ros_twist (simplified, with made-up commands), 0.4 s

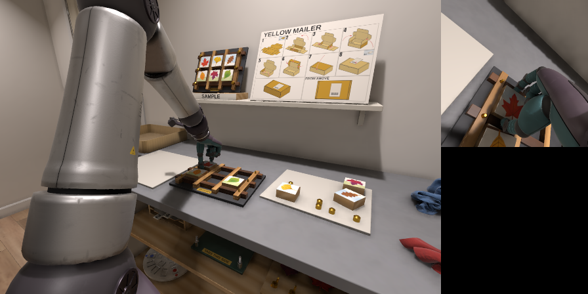R 544 297 864, -1 1 -100, 97 23 -1, 33, tips 15 14 124, 15 80 125, 7 45 62, -10 42 56, -22 42 51. Base. Camera 46 -220 1153, 71 64 -30, 67 -75 -1

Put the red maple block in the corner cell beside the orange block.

twist: {linear: {x: 0.000, y: 0.001, z: -0.001}, angular: {x: 0.00, y: 0.00, z: 0.00}}
gripper: {position: 0.037}
thumb: {thumb_x: -0.003, thumb_y: -0.055, thumb_z: 0.008}
index: {index_x: -0.005, index_y: 0.053, index_z: 0.007}
middle: {middle_x: 0.000, middle_y: 0.000, middle_z: 0.000}
ring: {ring_x: 0.001, ring_y: -0.003, ring_z: 0.000}
little: {little_x: 0.000, little_y: 0.000, little_z: 0.000}
cmd_vel: {linear: {x: 0.000, y: 0.000}, angular: {z: 0.000}}
